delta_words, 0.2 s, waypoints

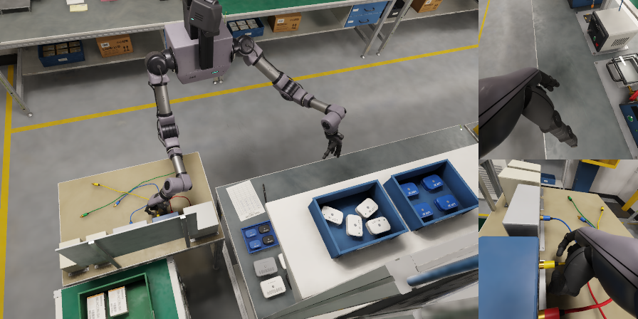R -283 1519 568, 9 92 -38, -98 15 13, 17, tips 15 24 108, 23 68 110, 5 43 74, -11 40 66, -27 38 59. L 610 1336 857, -16 83 -53, -80 -42 -43, 96, tips 15 12 123, 26 -106 124, 5 -106 125, -16 -106 122, -40 -102 103. Base. Camera 1561, 8 85 52, 100 -9 0

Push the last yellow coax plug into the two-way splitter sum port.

R left 1 away 2t500500500i500500500m500501500r500500500l500500500 L right 0t500500500i500500500m500500500r500500500l500500500
